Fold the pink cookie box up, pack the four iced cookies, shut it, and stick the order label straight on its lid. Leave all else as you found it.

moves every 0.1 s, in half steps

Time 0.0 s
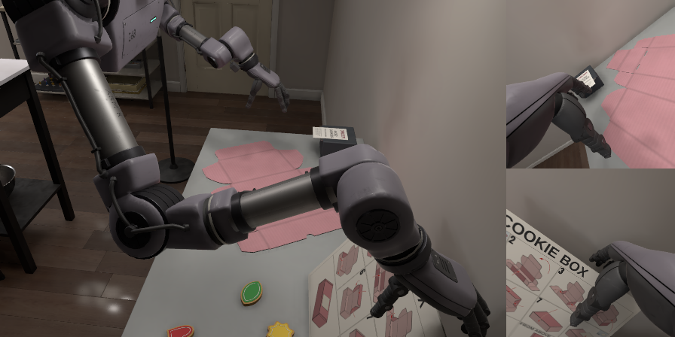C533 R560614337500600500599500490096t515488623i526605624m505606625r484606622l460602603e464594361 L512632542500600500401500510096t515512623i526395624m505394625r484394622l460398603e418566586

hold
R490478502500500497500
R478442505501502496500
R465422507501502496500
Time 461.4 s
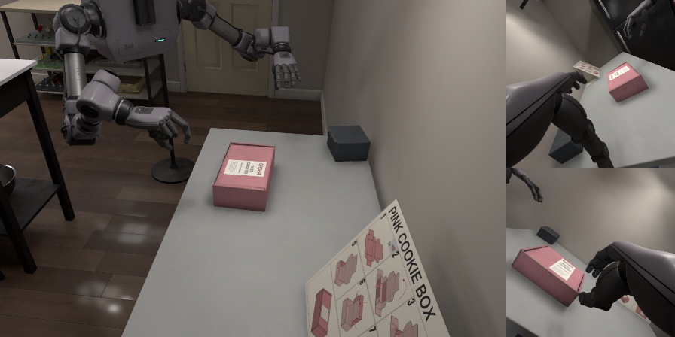C533 R451629477550586499586450499040t515519624i523574625m505574625r489540566l473537560e365648525 L524631573503591458494542591096t515534609i528373610m505372610r482372606l456381589e498630686

hold
hold
hold
hold
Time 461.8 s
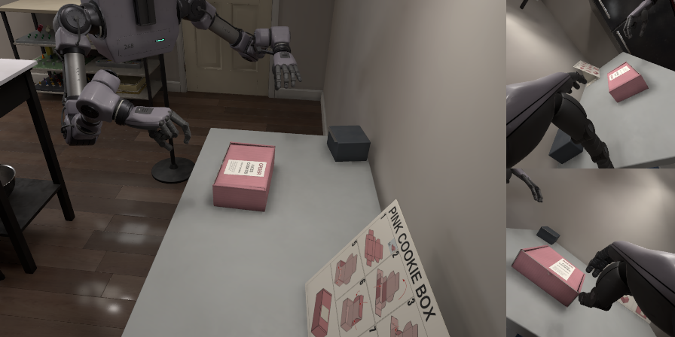C533 R451629477550586499586450499040t515519624i523574625m505574625r489540566l473537560e365648525 L524631573503591458494542591096t515534609i528373610m505372610r482372606l456381589e498630686

done
